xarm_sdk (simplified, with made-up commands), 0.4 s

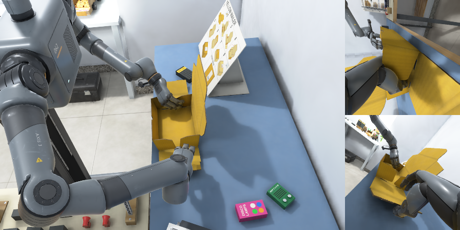R 452 -201 58, 9 39 -91, 22 89 40, 58, tips 17 9 123, 27 84 125, 6 84 124, -16 84 121. L 459 129 27, 75 -2 -67, 2 100 -1, 0, tips 17 -39 123, 24 -54 124, 6 -52 125, -13 -51 121. Base. Camera 456 -791 932, -2 69 -72, 100 -5 -8
right.set_servo_cartesian([452.3, -201.1, 58.3, 156.1, -0.2, 166.4])
right.set_gripper_position(513)
right.move_thumb(16.5, 9.4, 123.4)
right.move_index(26.9, 83.8, 125.0)
right.move_middle(5.6, 83.9, 124.3)
right.move_ring(-15.9, 84.0, 121.2)
left.set_servo_cartesian([459.4, 129.3, 26.6, -179.4, 48.2, 179.5])
left.set_gripper_position(0)
left.move_thumb(16.8, -39.2, 122.6)
left.move_index(24.1, -53.9, 123.9)
left.move_middle(5.6, -52.1, 125.0)
left.move_ring(-12.9, -51.0, 120.5)
base.move(0.0, 0.0, 0.0)

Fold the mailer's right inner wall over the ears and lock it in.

right.set_servo_cartesian([452.9, -164.2, 112.4, 156.1, -0.3, 166.4])
right.set_gripper_position(517)
right.move_thumb(16.6, 9.0, 123.4)
right.move_index(26.7, 84.0, 125.0)
right.move_middle(5.6, 84.0, 124.3)
right.move_ring(-16.1, 84.2, 121.2)
left.set_servo_cartesian([458.5, 132.2, 15.2, -179.3, 50.3, 179.6])
left.set_gripper_position(1)
left.move_thumb(20.0, -59.8, 113.8)
left.move_index(23.1, -42.9, 119.1)
left.move_middle(5.6, -44.0, 120.8)
left.move_ring(-12.8, -47.8, 119.1)
base.move(-0.1, 0.0, 0.0)
